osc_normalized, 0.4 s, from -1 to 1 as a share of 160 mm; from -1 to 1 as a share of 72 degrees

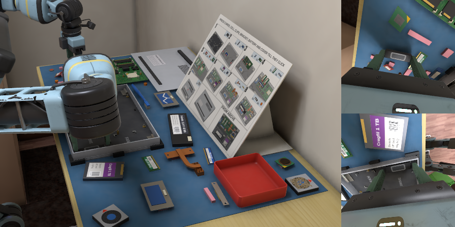R 374 -148 43, 1 1 -100, -100 -2 -1, 75. L 419 382 35, 0 0 -100, 23 -97 0, 69. Base. Camera 223 -1200 734, 29 82 -50, 94 -33 1

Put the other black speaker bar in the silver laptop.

[0.123, -0.248, 0.161, -0.001, -0.002, -0.007, -0.31, -0.023, -0.115, 0.248, 0.001, 0.003, -0.117, -0.08, 0.000, 0.000, 0.000]
